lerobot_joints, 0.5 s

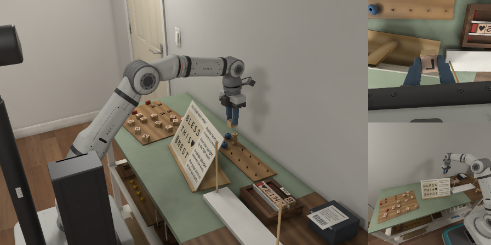R joints 84 39 64 0 76 0, 129 -648 269, 0 0 -100, -99 -11 0, 27. Torso joints 546. Base. Camera -1044 68 978, 82 -35 -46, -42 -91 -5
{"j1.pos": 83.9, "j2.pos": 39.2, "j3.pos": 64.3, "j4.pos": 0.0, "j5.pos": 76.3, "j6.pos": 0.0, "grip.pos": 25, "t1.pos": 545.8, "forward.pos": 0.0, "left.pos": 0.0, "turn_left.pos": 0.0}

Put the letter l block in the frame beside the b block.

{"j1.pos": 94.4, "j2.pos": 48.5, "j3.pos": 60.5, "j4.pos": -0.4, "j5.pos": 70.9, "j6.pos": -6.6, "grip.pos": 0, "t1.pos": 545.8, "forward.pos": 0.0, "left.pos": 0.0, "turn_left.pos": 0.0}
